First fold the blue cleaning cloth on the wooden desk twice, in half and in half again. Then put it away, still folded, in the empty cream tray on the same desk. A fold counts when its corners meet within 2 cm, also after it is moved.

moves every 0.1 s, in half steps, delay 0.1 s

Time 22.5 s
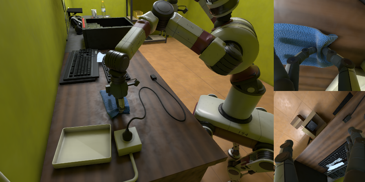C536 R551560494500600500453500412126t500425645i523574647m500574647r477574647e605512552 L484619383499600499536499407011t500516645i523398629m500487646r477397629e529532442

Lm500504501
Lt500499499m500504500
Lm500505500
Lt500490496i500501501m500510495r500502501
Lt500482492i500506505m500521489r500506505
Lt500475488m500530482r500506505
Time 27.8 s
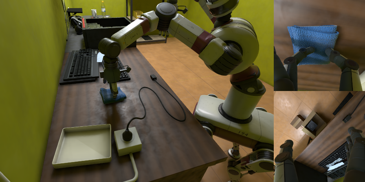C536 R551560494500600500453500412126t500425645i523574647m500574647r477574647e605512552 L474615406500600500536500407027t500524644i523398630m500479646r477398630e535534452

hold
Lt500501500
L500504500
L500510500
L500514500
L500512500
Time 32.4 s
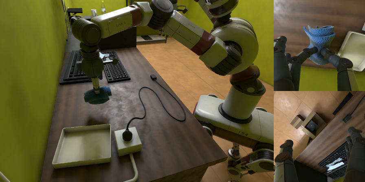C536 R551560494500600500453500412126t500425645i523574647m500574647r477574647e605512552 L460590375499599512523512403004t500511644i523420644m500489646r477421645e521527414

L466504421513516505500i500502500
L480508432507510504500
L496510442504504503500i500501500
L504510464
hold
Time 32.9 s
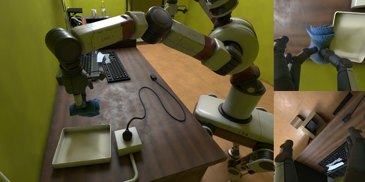C536 R551560494500600500453500412126t500425645i523574647m500574647r477574647e605512552 L454592357498598520513521403004t500511644i523423645m500489646r477422645e518533393

hold
L500500500
hold
L500500500
hold
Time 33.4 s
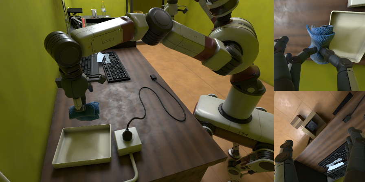C536 R551560494500600500453500412126t500425645i523574647m500574647r477574647e605512552 L454592356498598520513520403004t500511644i523422645m500489646r477422645e518533393

hold
hold
hold
hold
hold
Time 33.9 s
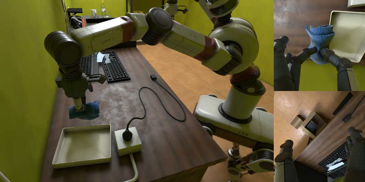C536 R551560494500600500453500412126t500425645i523574647m500574647r477574647e605512552 L454592356498598520513520403004t500511644i523422645m500489646r477422645e518533393

hold
hold
hold
L505516487
L508534473500502502500
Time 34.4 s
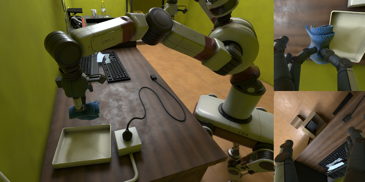C536 R551560494500600500453500412126t500425645i523574647m500574647r477574647e605512552 L454593356498598520513520403004t500511644i523422645m500489646r477422645e518533393

L507540467
L505534468
L505530468500500500500
L505530466
L504530464498500500500e494528478
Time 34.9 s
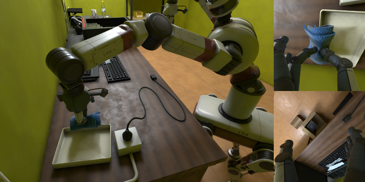C536 R551560494500600500453500412126t500425645i523574647m500574647r477574647e605512552 L456601348497598520512520403004t500511644i523422645m500489646r477422645e517536388

L504530464496500499500
L504528464494500501500
L505526464492500500500
L505524464488500499500
L503522466486500499500
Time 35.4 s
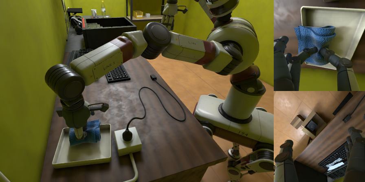C536 R551560494500600500453500412126t500425645i523574647m500574647r477574647e605512552 L457609339498599516512517402004t500511644i523422645m500489646r477422645e516542383

L504520470486500497500
L503518474488500498500
L503520478488500499500
L502518482490500500500
L502510492494500499500
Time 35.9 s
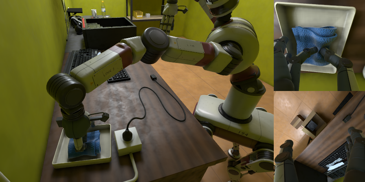C536 R551560494500600500453500412126t500425645i523574647m500574647r477574647e605512552 L458615330499600504512504401003t500511644i523422645m500489646r477422645e515547383

hold
L500502500
hold
Lt500482491m500529483
L500502498t500492495i500493497m500517490r500494497
Lt500513500i500483491m500492499r500486492
L499502496t500527501i500481489m500475501r500477485
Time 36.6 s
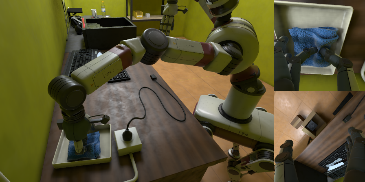C536 R551560494500600500453500412126t500425645i523574647m500574647r477574647e605512552 L458616329499600502512502401004t500511644i523421644m500489646r477421645e515547383

L499500496t500529501i500485490m500471501
L500496498t500526500i500491492m500472500r500489491
L500490500t500520499i500494495m500480499
L500482500t500506500m500487499
L500474500m500500501
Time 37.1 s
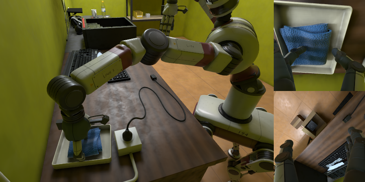C536 R551560494500600500453500412126t500425645i523574647m500574647r477574647e605512552 L458614329500600502512502401070t500544644i523400632m500456646r477400632e515546382

L500462502t500496500m500507501r500497498
L499450506t500496500m500508501
L499442514r500496497e502478509
L497438524t500498500m500503500r500498498
L495442536498500500500
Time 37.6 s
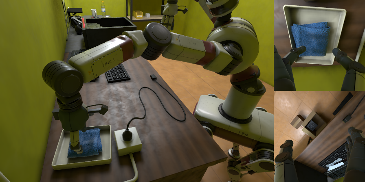C536 R551560494500600500453500412126t500425645i523574647m500574647r477574647e605512552 L458604330499600502512503401063t500541645i523398629m500460647r477398630e517542383

L496448540496500499500
L496460538r500498498
L496470530r500497497
L497484516
L499494506498500500500
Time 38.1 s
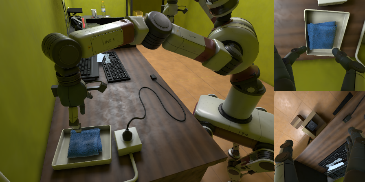C536 R551560494500600500453500412126t500425645i523574647m500574647r477574647e605512552 L457591340500600501512501401061t500540645i523398629m500462647r477400631e518534391

hold
hold
hold
hold
hold
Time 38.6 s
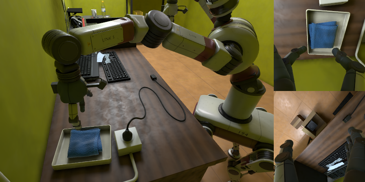C536 R551560494500600500453500412126t500425645i523574647m500574647r477574647e605512552 L457591340500600500512500401061t500540645i523398629m500462647r477400631e518534392

hold
hold
hold
hold
hold
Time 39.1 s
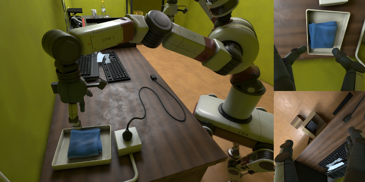C536 R551560494500600500453500412126t500425645i523574647m500574647r477574647e605512552 L457591340500600500512500401061t500540645i523398629m500462647r477400631e518534391

done
